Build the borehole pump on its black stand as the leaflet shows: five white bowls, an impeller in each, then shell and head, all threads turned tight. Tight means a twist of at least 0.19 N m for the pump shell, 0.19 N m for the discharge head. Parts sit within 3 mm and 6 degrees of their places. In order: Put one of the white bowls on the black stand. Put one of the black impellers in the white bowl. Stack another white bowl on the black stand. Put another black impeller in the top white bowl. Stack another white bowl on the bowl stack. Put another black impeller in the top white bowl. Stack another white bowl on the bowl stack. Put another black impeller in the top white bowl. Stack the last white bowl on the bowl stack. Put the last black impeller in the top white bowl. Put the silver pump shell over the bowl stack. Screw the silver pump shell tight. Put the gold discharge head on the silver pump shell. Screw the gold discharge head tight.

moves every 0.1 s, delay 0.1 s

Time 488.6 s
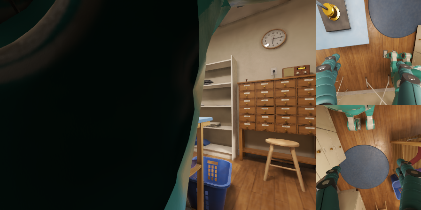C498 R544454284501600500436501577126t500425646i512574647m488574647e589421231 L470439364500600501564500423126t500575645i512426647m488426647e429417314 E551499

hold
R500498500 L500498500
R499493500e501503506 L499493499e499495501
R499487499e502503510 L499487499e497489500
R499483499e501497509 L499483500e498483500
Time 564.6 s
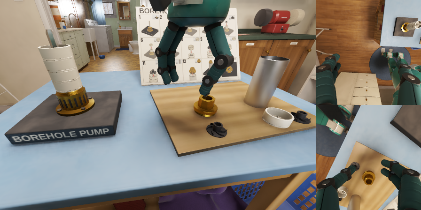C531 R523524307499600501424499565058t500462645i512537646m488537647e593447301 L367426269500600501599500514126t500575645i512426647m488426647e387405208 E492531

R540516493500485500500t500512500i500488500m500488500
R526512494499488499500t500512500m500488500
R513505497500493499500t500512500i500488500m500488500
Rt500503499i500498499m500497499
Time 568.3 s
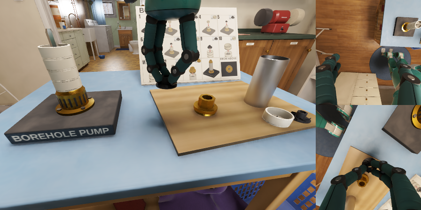C531 R500514312500600500436500577009t500488645i512514646m488514646e570444307 L367426269500600501599500514126t500575645i512426647m488426647e387405207 E492531

R446469512500520500500e447487500
R446469513500519500500e447485495
R446470512501518501500e447486491
R448470512501518500500
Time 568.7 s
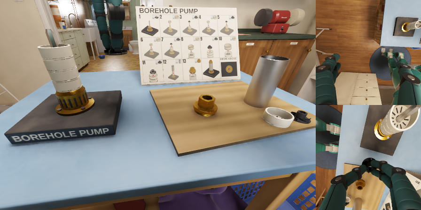C531 R473499318500600499465501594009t500488645i512514646m488514646e546438305 L367426269500600501599500514126t500575645i512426647m488426647e387405207 E492531

R456474510501516500500
R468482507501514501500
R482490505501510501500
R494496502500505500500
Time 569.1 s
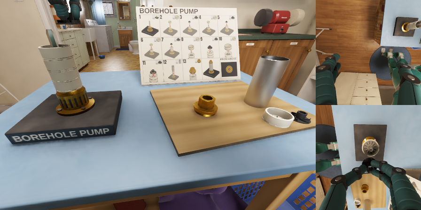C531 R458491321500600500484500599009t500488645i512514646m488514646e529436300 L367426269500600501599500514126t500575645i512426647m488426647e387405207 E492531

R499499501
hold
hold
hold
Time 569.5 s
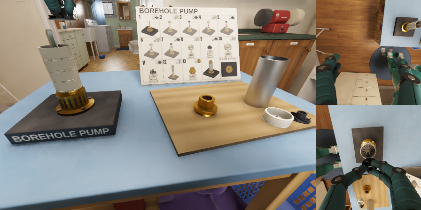C531 R458490321500600500487500599009t500488645i512514646m488514646e529436299 L367426269500600501599500514126t500575645i512426647m488426647e387405207 E492531

R492502498501498501500
R485503496501497500500
R484504495501497500500
R487505496501498500500
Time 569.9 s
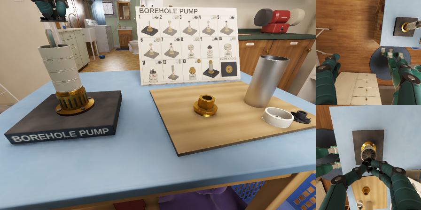C531 R453491320500600501483499599009t500488645i512514646m488514646e524437298 L367426269500600501599500514126t500575645i512426647m488426647e387405207 E492531

R493506498
R498506499
R500506500
R501509500
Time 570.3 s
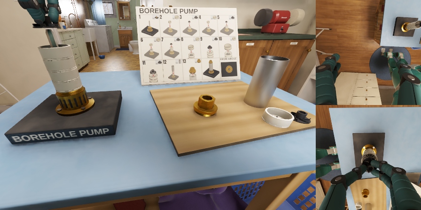C531 R451494319500600501482499598009t500488645i512514646m488514646e522439297 L367426269500600501599500514126t500575645i512426647m488426647e387405207 E492531

R501514500
R500518500
R500516500
R500512500
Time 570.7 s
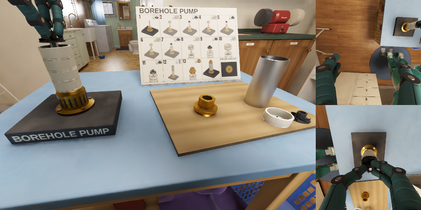C531 R451501319500600501482499598009t500488645i512514646m488514646e523442298 L367426269500600501599500514126t500575645i512426647m488426647e387405207 E492531

hold
R500502500
Re501496499
hold
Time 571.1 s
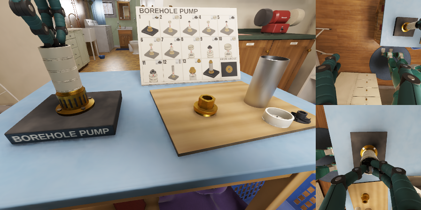C531 R451502319500600501482499598009t500488645i512514646m488514646e523442298 L367426269500600501599500514126t500575645i512426647m488426647e387405207 E492531

hold
Rt500507497i500494498m500493497
Rt500502499i500498499m500498499
Rt500499500i500501500m500501500
Rt500498500i500502500m500502500
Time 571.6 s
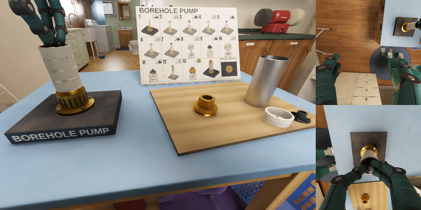C531 R451502319500600501482499598010t500487645i512514646m488514646e523442298 L367426269500600501599500514126t500575645i512426647m488426647e387405208 E492531

Rt500497500i500503500m500503500
Rt500496500i500504500m500504500
hold
Rt500497500i500501500m500501500
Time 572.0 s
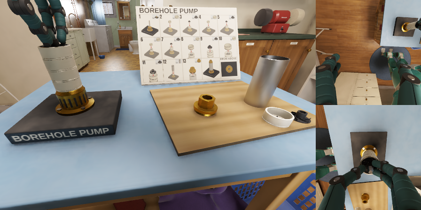C531 R451502319500600501482499598017t500484645i512517646m488518647e523442298 L367426269500600501599500514126t500575645i512426647m488426647e387405208 E492531

R500498500t500495500i500503500m500503500
R501490500t500487500i500511500m500511500
R506480500t500480500i500519500m500519500
R523477499500499500500t500479500i500521500m500521500
